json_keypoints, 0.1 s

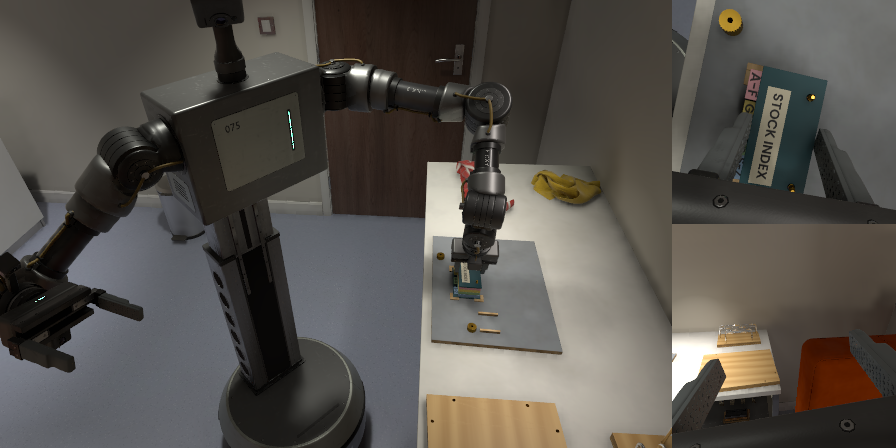R 433 -450 1304, 87 49 -7, 49 -83 27, 110. L 453 378 918, -24 28 -93, 76 65 0, 56. Base. Camera 974 -445 1778, -64 48 -60, 64 77 -7
{"right": {"points": [329.1, -508.8, 1312.5, 401.4, -395.9, 1286.5, 465.1, -503.7, 1321.6]}, "left": {"points": [482.7, 344.2, 1029.0, 482.4, 402.7, 917.6, 424.6, 353.6, 917.8]}, "base": [0.0, 0.0, 0.000]}

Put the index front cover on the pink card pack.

{"right": {"points": [329.0, -508.7, 1312.5, 401.3, -395.9, 1286.6, 465.0, -503.6, 1321.7]}, "left": {"points": [482.7, 344.2, 1029.2, 488.0, 407.4, 917.6, 418.7, 348.6, 918.0]}}
